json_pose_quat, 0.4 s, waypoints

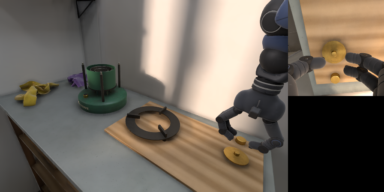R 735 -404 920, 0 0 -100, 20 98 0, 38, tips 0 -33 159, 15 28 160, -15 27 160. Camera 266 -332 1239, 75 48 -45, 56 -82 6
{"arm": {"position": [0.735, -0.404, 0.920], "rotation": [0.000, -0.099, -0.995, -0.001], "gripper": 0.038, "thumb": [0.000, -0.033, 0.159], "index": [0.015, 0.028, 0.160], "middle": [-0.015, 0.027, 0.160]}}

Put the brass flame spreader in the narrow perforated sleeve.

{"arm": {"position": [0.735, -0.413, 0.914], "rotation": [-0.001, -0.100, -0.995, 0.002], "gripper": 0.036, "thumb": [0.000, -0.030, 0.159], "middle": [-0.015, 0.028, 0.160]}}
